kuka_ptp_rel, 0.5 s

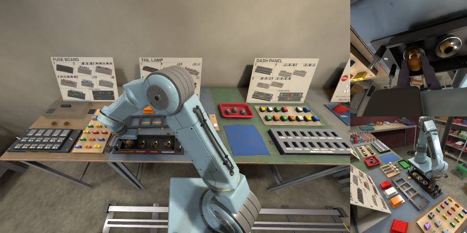R joints -44 38 22 99 -33 55 61, 333 450 50, -1 0 -100, -4 -100 0, 24. Torso joints 471. Base. Camera 18 186 615, 66 1 -76, 2 -100 0

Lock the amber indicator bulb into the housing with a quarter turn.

PTP_REL {A1 -8.54, A2 -1.58, A3 -14.52, A4 0.32, A5 13.14, A6 -2.16, A7 47.59}
GRIP(13.6)
